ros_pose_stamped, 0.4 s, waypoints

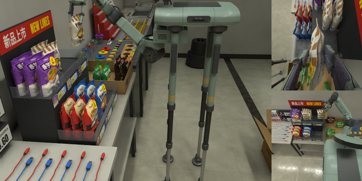R 634 229 1275, 2 49 -87, 100 1 3, 41. Base. Camera 122 1597 1568, 13 -88 -46, -99 -13 -3
pose: {position: {x: 0.6337, y: 0.2293, z: 1.2755}, orientation: {x: -0.679, y: -0.689, z: -0.188, w: 0.171}}
gripper: {position: 0.0414}
base: {forward: 0.0000, left: 0.0000, turn_left: 0.000}

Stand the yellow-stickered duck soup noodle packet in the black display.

pose: {position: {x: 0.6320, y: 0.3788, z: 1.2627}, orientation: {x: -0.679, y: -0.687, z: -0.196, w: 0.167}}
gripper: {position: 0.0388}
